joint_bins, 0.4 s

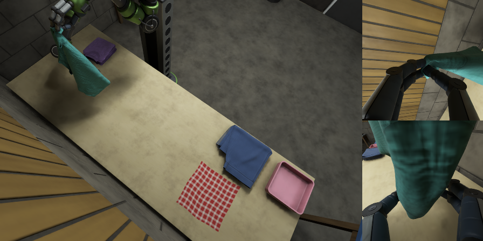R joints -11 22 38 72 -91 -18, 540 88 189, 33 88 -35, 94 -35 0, 58, tips 0 -38 146, 12 37 147, -12 37 147. L joints -22 5 146 -13 -114 18, 538 125 596, 98 5 -20, -20 -10 -98, 0, tips 0 10 144, 12 -2 146, -12 -2 147. Torso joints 837. Base. Camera 725 783 1113, -33 -15 -93, -60 79 8

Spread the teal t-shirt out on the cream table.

129 123 141 128 124 136 117 128 128 128 128 128 128 128 128 128 128 128 128 128 128 128 0 128 128 128 128 128 128 128 128 128 128 128 128 128
